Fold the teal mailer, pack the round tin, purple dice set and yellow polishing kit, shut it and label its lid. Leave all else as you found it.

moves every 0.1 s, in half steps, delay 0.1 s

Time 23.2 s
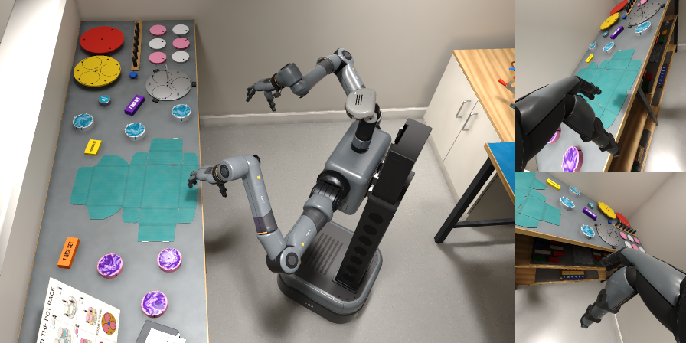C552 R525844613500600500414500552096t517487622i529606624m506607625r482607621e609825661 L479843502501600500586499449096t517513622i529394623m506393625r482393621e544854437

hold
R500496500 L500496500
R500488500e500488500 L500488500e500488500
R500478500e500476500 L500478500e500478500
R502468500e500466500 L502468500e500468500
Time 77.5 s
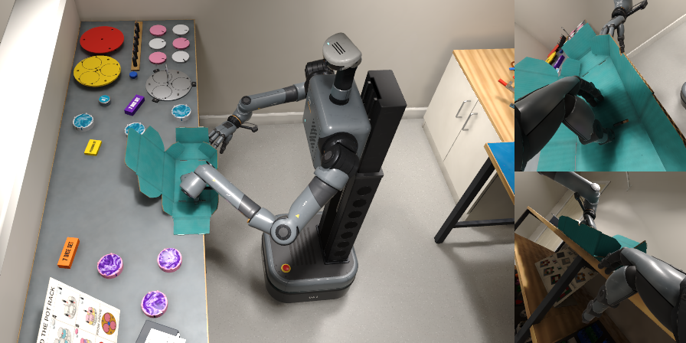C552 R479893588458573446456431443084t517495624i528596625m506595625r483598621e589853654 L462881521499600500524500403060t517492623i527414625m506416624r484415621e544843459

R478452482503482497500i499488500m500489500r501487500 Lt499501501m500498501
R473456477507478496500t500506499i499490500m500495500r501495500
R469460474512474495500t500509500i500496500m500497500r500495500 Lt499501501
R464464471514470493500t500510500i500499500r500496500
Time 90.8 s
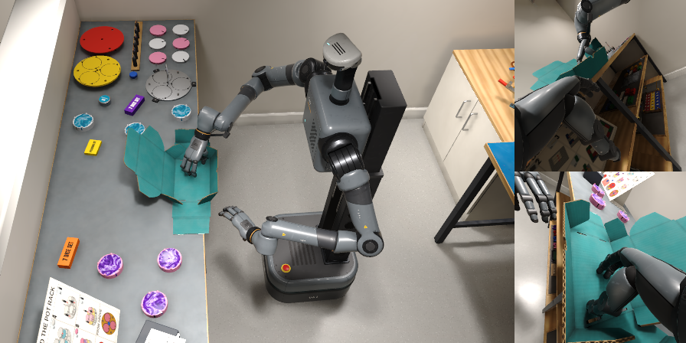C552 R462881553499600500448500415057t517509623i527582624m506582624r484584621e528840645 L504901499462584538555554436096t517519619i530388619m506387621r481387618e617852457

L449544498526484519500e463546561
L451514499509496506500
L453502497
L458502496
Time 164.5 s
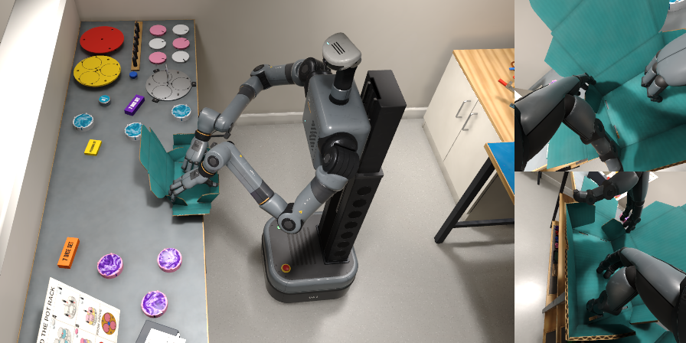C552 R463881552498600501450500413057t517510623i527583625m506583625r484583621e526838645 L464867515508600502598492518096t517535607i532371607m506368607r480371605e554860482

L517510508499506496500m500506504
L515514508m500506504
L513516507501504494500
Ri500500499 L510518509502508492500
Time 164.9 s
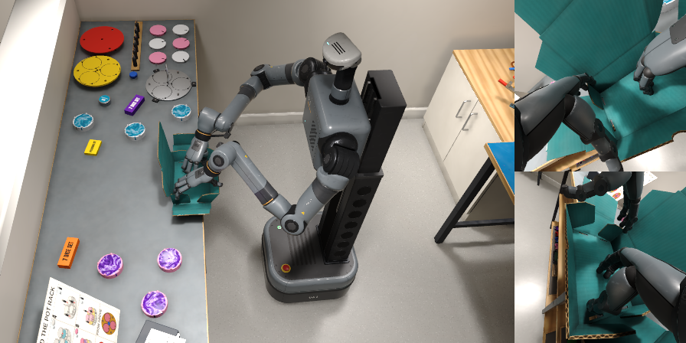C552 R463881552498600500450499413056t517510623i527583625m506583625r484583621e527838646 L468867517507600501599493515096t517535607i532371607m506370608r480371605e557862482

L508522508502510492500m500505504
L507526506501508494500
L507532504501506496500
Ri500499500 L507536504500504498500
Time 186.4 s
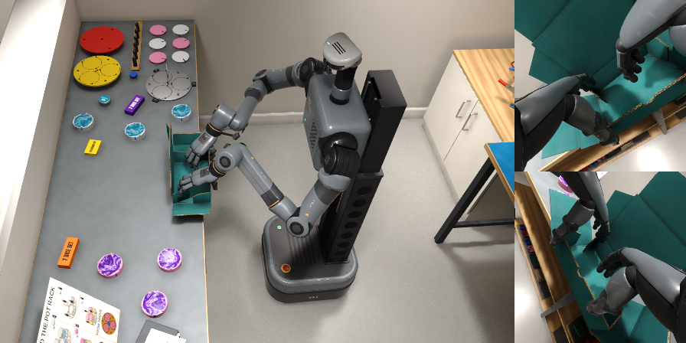C552 R468867549496600499423496437062t517507624i527585624m506586624r484586621e529842643 L471869519502600500600498508096t521497626i532371607m506372610r480371605e561863480

Rt500502499 Lt501493501
Lt501492500
Lt501494500
Lt500503499
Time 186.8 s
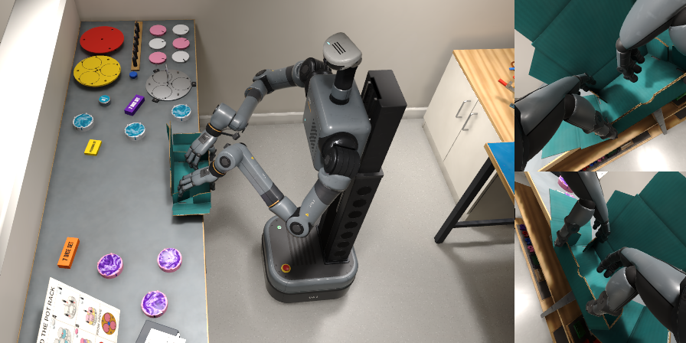C552 R468867549496600499423496437061t517508623i527585624m506586624r484586621e529842643 L471869519502600500600498508096t522491627i532371607m506372609r480371605e561863480

Lt499509499
hold
Lt499505499
hold
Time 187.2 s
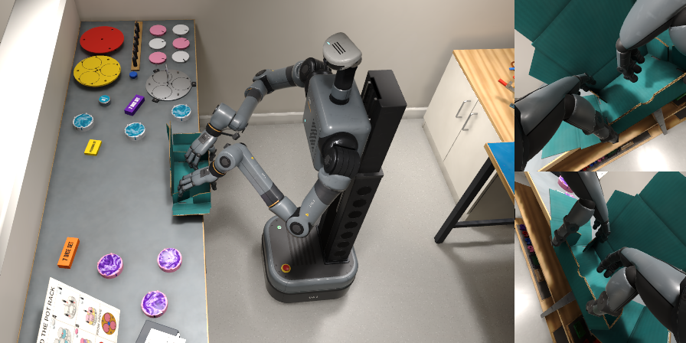C552 R468867549496600499423496437061t517508623i527585624m506586624r484586621e529842643 L471869519502600500600498508096t521498626i532371607m506372610r480371605e561863480

Rt500501501 Lt499506498
Lt499507498
Lt501492502
Rt500501500 Lt502482503
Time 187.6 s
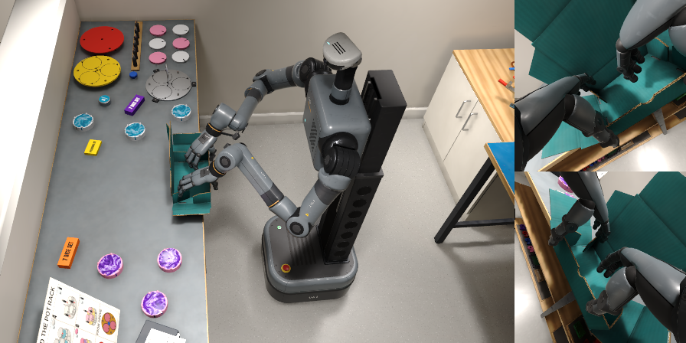C552 R468867549496600499423496437061t517508624i527585624m506586624r484586621e529842643 L471869519502600500600498508096t520504624i532371607m506372610r480371605e561863480

hold
Lt502488501
Rt499500500
Rt500499500
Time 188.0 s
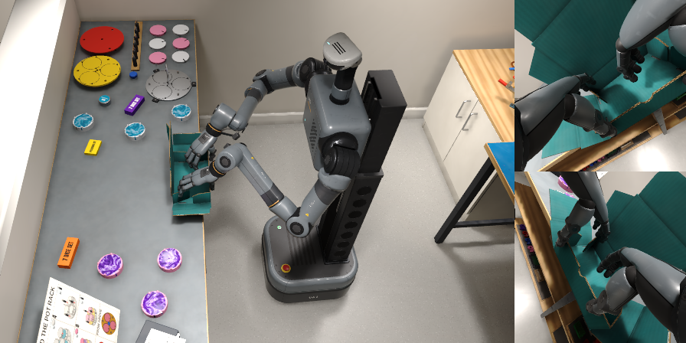C552 R468867549496600499423496437061t517509624i527585624m506586624r484586621e529842643 L471869519502600500600498508096t522488627i532371607m506372609r480371605e561863480

hold
hold
R492468492492492506500t500505500i499494500m500495500r500495500
R488432483484484515500t500510500m500490500
R474422479481480520500t500504500i499494500m500495500r500495500
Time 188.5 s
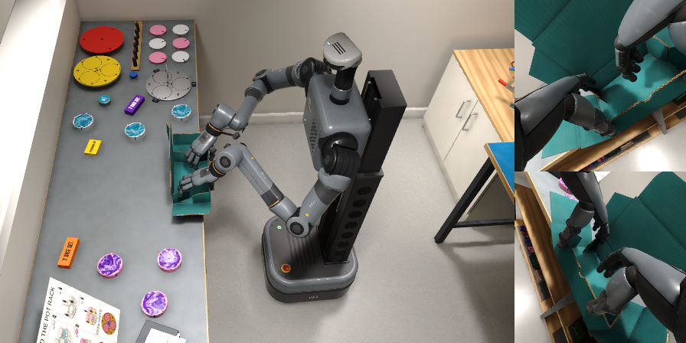C552 R468864548494600496424493435059t517509624i527584624m506585624r484585621e529842644 L471869519502600500600498508096t523487627i532371607m506372609r480371605e561863480

R462426479478478522500t500504500i500495500m500495500r500495500
R452428476482482516500t500499500i500500501m500500501r500495500
R450434478487490509500t500507499i500497500m500498500
R445456481494494507500t500501500i500498500m500498500
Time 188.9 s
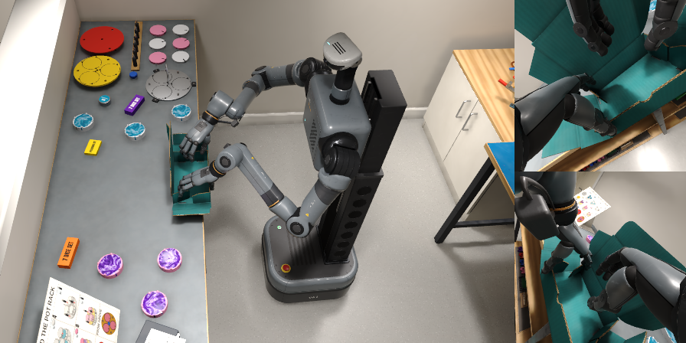C552 R462847543482596480437473427046t517515624i526578625m506578625r485578621e526838644 L471869519502600500600498508096t523487627i532371607m506372609r480371605e561863480

R441482488t500504499i500496499r500499500
R438498493t500499500i500499500m500499500
R446500495
R480504499i500501500
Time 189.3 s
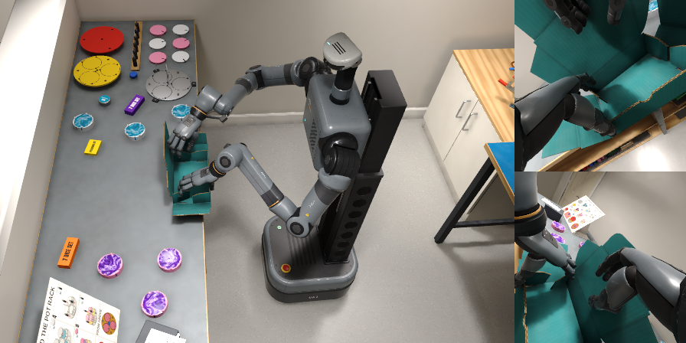C552 R449840540479595477440469426041t517518623i526575624m506576625r485576621e518833639 L471869519502600500600498508096t523487627i532371607m506372609r480371605e561863480

R518506502
R536506505e518506521
R536508511501498496500r500501500e517500525
R527514543512484493500
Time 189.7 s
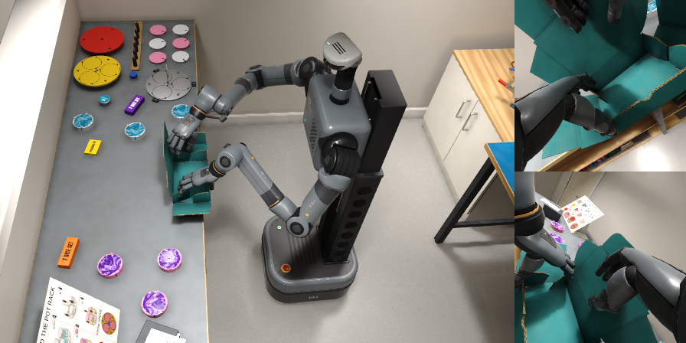C552 R452840541479595477440469426042t517517623i526576624m506576625r485576621e520834641 L471869519502600500600498508096t523486627i532371607m506372609r480371605e561863480

R516516580524466487500
R505512598524460485500
R496508604518462486500
R483506605507466489500
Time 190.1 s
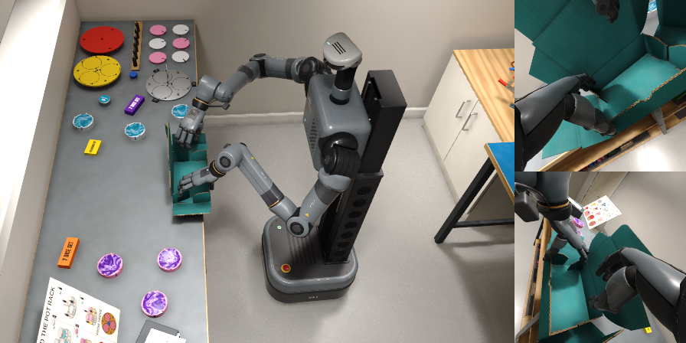C552 R458842556489599487454483413042t517517623i526576624m506576625r485576621e524826652 L471869519502600500600498508096t523486627i532371607m506372609r480371605e561863480

R473504603496472491500
R470510600485478494500
R473522594473482500500
R482554568459486507500
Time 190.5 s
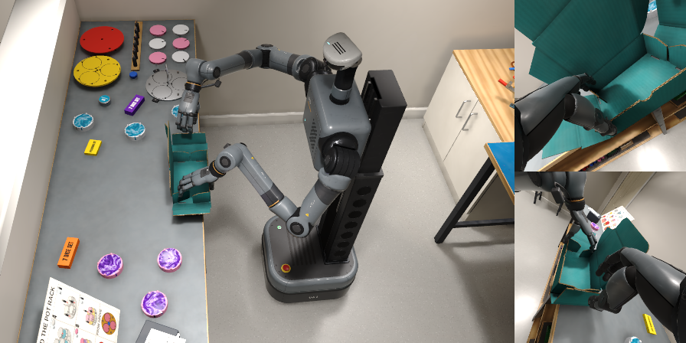C552 R455843578497599483473483405042t517517623i526576624m506576625r485576621e529822660 L471869519502600500600498508096t523486627i532371607m506372609r480371605e561863480

R491586539450490513500
R496602526443494515500
R498598518444498518500
R496564509466500512500
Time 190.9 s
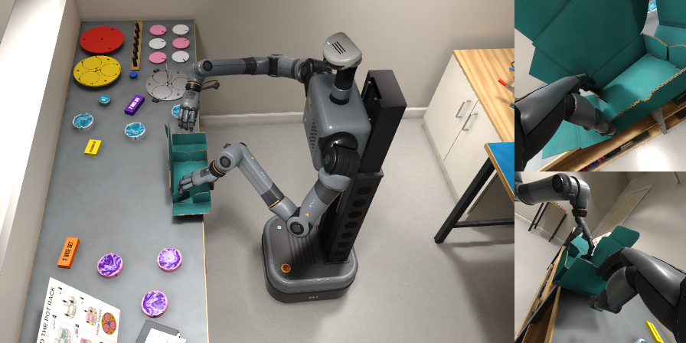C552 R454858588492586449484448416042t517517623i526576624m506576625r485576621e542837659 L471869519502600500600498508096t523486627i532371607m506372609r480371605e561863480

hold
R495504497500500500500
hold
hold
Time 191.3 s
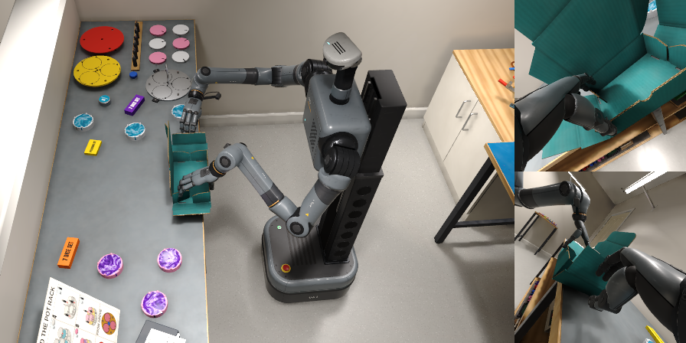C552 R454865589487576436487435425042t517517623i526576624m506576625r485576621e546844655 L471869519502600500600498508096t523486627i532371607m506372609r480371605e561863480

R488502481503492497500
R483500459507486496500
R488496446512482495500
R497492442515480497500
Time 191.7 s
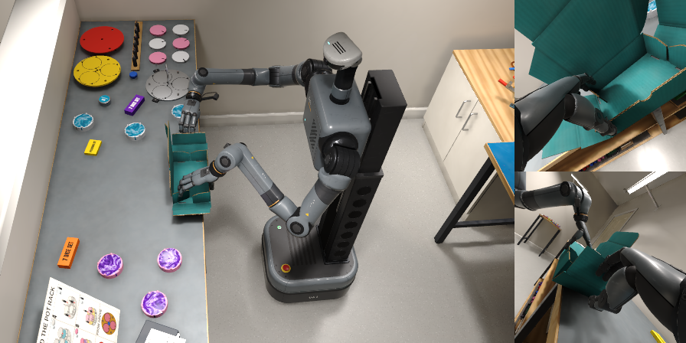C552 R453865585491577437490437423042t517517623i526576624m506576625r485576621e541843653 L471869519502600500600498508096t523486627i532371607m506372609r480371605e561863480

R501492443516478500500
R500496447518478500500
R500504449521480499500i500500501
R500508451521482499500
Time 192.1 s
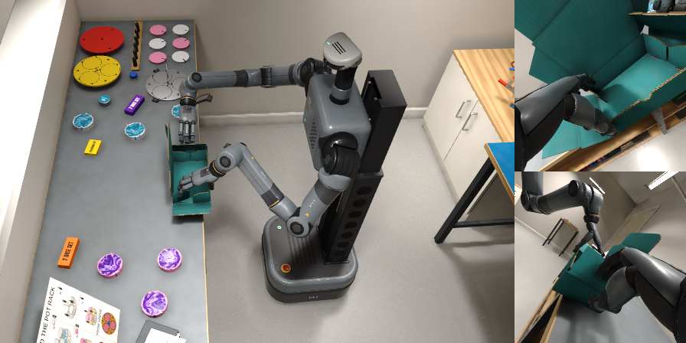C552 R454863574501585447503447416042t517517623i526575624m506576625r485576621e532840649 L471869519502600500600498508096t523486627i532371607m506372609r480371605e561863480

R497508468512488501500i500501501
R497508487
Ri500504500
Ri500504500
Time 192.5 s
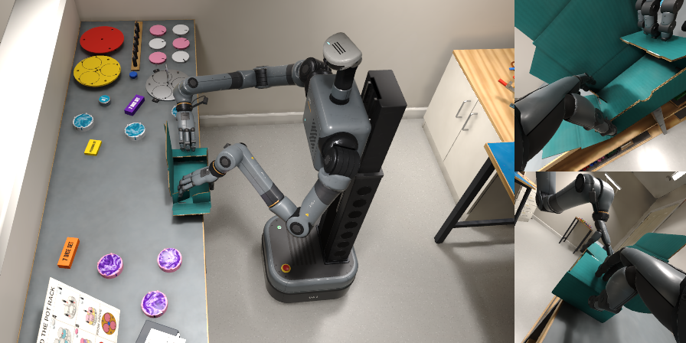C552 R455863567506589455511455411041t517517623i526573625m506576625r485576621e526838645 L471869519502600500600498508096t523486627i532371607m506372609r480371605e561863480

Ri500504500
R495508497502502499500i500504500
R497516487510500500500
R499524477518500502500
